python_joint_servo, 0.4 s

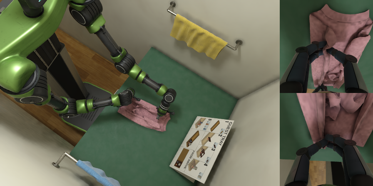R joints -35 1 96 33 -74 123, 398 74 826, 0 0 -100, 0 -100 0, 0, tips 0 -5 142, 12 5 144, -12 5 144. L joints -8 32 55 40 -82 94, 644 68 835, 0 0 -100, 0 -100 0, 0, tips 0 6 141, 12 -8 144, -12 -7 144. Torso joints 678. Base. Camera 537 -327 2170, -6 34 -94, 91 40 9
right.servo_j([-0.619, 0.016, 1.679, 0.572, -1.294, 2.146])
right.gripper.move(0.000)
right.move_thumb(0.000, -0.005, 0.142)
right.move_index(0.012, 0.005, 0.144)
right.move_middle(-0.012, 0.005, 0.144)
left.servo_j([-0.146, 0.552, 0.953, 0.696, -1.424, 1.641])
left.gripper.move(0.000)
left.move_thumb(0.000, 0.006, 0.141)
left.move_index(0.012, -0.008, 0.144)
left.move_middle(-0.012, -0.007, 0.144)
torso.move(0.678)
base.move(0.000, 0.000, 0.000)

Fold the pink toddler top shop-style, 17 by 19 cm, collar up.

right.servo_j([-0.604, 0.005, 1.692, 0.577, -1.304, 2.133])
right.gripper.move(0.017)
right.move_thumb(0.000, -0.020, 0.146)
right.move_index(0.012, 0.018, 0.147)
right.move_middle(-0.012, 0.019, 0.147)
left.servo_j([-0.160, 0.557, 0.943, 0.697, -1.412, 1.648])
left.gripper.move(0.020)
left.move_thumb(0.000, 0.021, 0.146)
left.move_index(0.012, -0.020, 0.147)
left.move_middle(-0.012, -0.019, 0.147)
